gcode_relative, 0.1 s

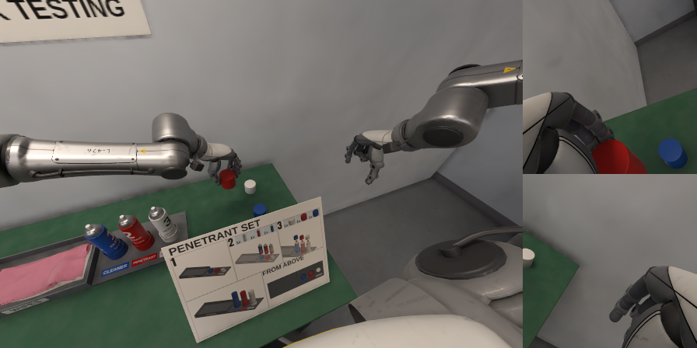R 394 -430 322, 0 0 -100, 99 -12 0, 48, tips 11 7 134, 16 95 136, 7 47 80, -11 43 71. L 578 -91 243, 1 0 -100, -35 94 -1, 41, tips 14 -23 134, 25 -81 135, 6 -80 135, -11 -75 132. Base. Head -22 44. Camera 131 -33 683, 66 -27 -70, -37 -93 0

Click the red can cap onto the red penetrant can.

T1 G91 G1 X0.0 Y0.0 Z0.0 A0.0 B0.0 C0.0 S47.6
T2 G91 G1 X1.0 Y26.3 Z0.0 A0.0 B0.0 C0.6 S26.3
